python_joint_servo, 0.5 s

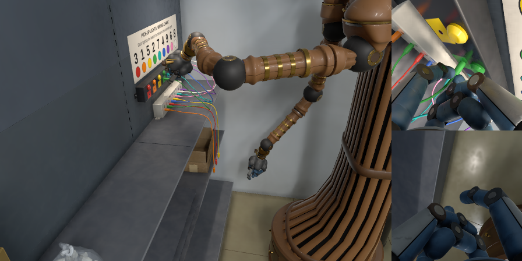R joints 90 28 -135 62 11 -31 -108, 442 -324 381, 30 -2 -95, -82 50 -27, 0, tips 0 27 136, 20 1 179, 0 -24 92, -20 0 178. L joints 27 86 -87 95 55 -61 -96, 871 -50 1169, 62 -32 -71, 78 26 57, 0, tips 0 -28 136, 11 -7 178, 0 25 91, -9 -6 177. Torso joints 398. Base. Camera 380 1309 1641, 23 -85 -48, -97 -23 -5
right.servo_j([1.564, 0.496, -2.352, 1.090, 0.189, -0.546, -1.883])
right.gripper.move(0.000)
right.move_thumb(0.000, 0.027, 0.136)
right.move_index(0.020, 0.001, 0.179)
right.move_middle(0.000, -0.024, 0.092)
right.move_ring(-0.020, 0.000, 0.178)
left.servo_j([0.471, 1.507, -1.513, 1.654, 0.964, -1.059, -1.679])
left.gripper.move(0.000)
left.move_thumb(0.000, -0.028, 0.136)
left.move_index(0.011, -0.007, 0.178)
left.move_middle(0.000, 0.025, 0.091)
left.move_ring(-0.009, -0.006, 0.177)
torso.move(0.398)
base.move(0.000, 0.000, 0.000)

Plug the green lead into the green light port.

right.move_thumb(0.000, 0.035, 0.122)
right.move_index(0.020, 0.000, 0.179)
right.move_middle(0.000, -0.023, 0.105)
left.servo_j([0.476, 1.500, -1.517, 1.676, 0.937, -1.068, -1.654])
left.move_thumb(0.000, -0.034, 0.124)
left.move_index(-0.002, -0.001, 0.171)
left.move_middle(0.000, 0.023, 0.104)
left.move_ring(0.005, 0.001, 0.168)
